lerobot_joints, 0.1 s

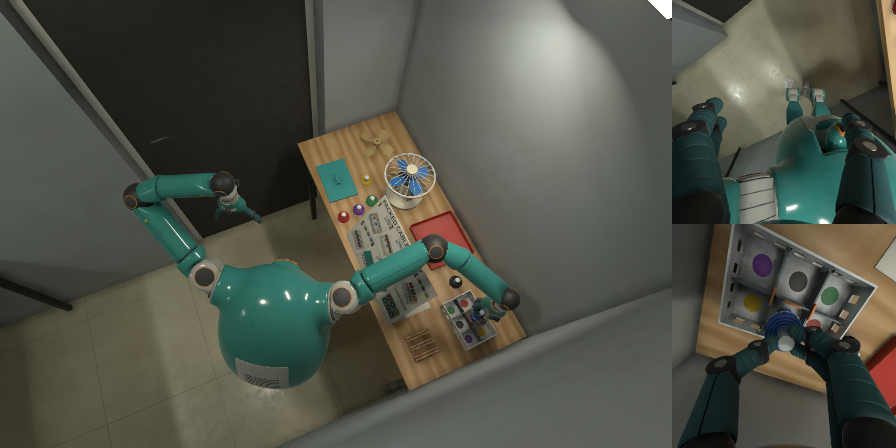R joints 124 74 116 76 61 72 4, 150 -748 112, 2 2 -100, 49 87 3, 10, tips 0 -14 145, 12 12 146, -12 14 146. L joints 135 81 -63 127 -42 104 -5, 277 180 348, -1 0 -100, 0 -100 0, 126, tips 0 75 145, 12 -74 147, -12 -74 147. Torso joints 435. Base. Camera -266 -241 1681, 40 6 -92, 17 -99 1
{"right_j1.pos": 123.8, "right_j2.pos": 74.3, "right_j3.pos": 115.5, "right_j4.pos": 75.6, "right_j5.pos": 61.3, "right_j6.pos": 71.9, "right_j7.pos": 4.3, "right_grip.pos": 8, "right_thumb_x.pos": 0.0, "right_thumb_y.pos": -14.0, "right_thumb_z.pos": 144.8, "right_index_x.pos": 11.5, "right_index_y.pos": 11.8, "right_index_z.pos": 146.4, "right_middle_x.pos": -11.5, "right_middle_y.pos": 13.5, "right_middle_z.pos": 146.5, "left_j1.pos": 135.3, "left_j2.pos": 81.3, "left_j3.pos": -62.9, "left_j4.pos": 126.6, "left_j5.pos": -42.5, "left_j6.pos": 103.5, "left_j7.pos": -5.4, "left_grip.pos": 100, "left_thumb_x.pos": 0.0, "left_thumb_y.pos": 75.1, "left_thumb_z.pos": 145.4, "left_index_x.pos": 11.5, "left_index_y.pos": -74.1, "left_index_z.pos": 146.5, "left_middle_x.pos": -11.5, "left_middle_y.pos": -74.1, "left_middle_z.pos": 146.5, "t1.pos": 434.7, "forward.pos": 0.0, "left.pos": 0.0, "turn_left.pos": 0.0}

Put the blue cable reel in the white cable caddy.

{"right_j1.pos": 122.4, "right_j2.pos": 74.6, "right_j3.pos": 118.4, "right_j4.pos": 76.5, "right_j5.pos": 61.6, "right_j6.pos": 69.7, "right_j7.pos": 3.9, "right_grip.pos": 0, "right_thumb_x.pos": 0.0, "right_thumb_y.pos": -3.7, "right_thumb_z.pos": 140.6, "right_index_x.pos": 11.5, "right_index_y.pos": 5.5, "right_index_z.pos": 144.2, "right_middle_x.pos": -11.5, "right_middle_y.pos": 2.4, "right_middle_z.pos": 142.4, "left_j1.pos": 135.3, "left_j2.pos": 81.4, "left_j3.pos": -62.9, "left_j4.pos": 126.6, "left_j5.pos": -42.5, "left_j6.pos": 103.5, "left_j7.pos": -5.4, "left_grip.pos": 100, "left_thumb_x.pos": 0.0, "left_thumb_y.pos": 75.1, "left_thumb_z.pos": 145.4, "left_index_x.pos": 11.5, "left_index_y.pos": -74.1, "left_index_z.pos": 146.5, "left_middle_x.pos": -11.5, "left_middle_y.pos": -74.1, "left_middle_z.pos": 146.5, "t1.pos": 434.7, "forward.pos": 0.2, "left.pos": 0.1, "turn_left.pos": 0.0}
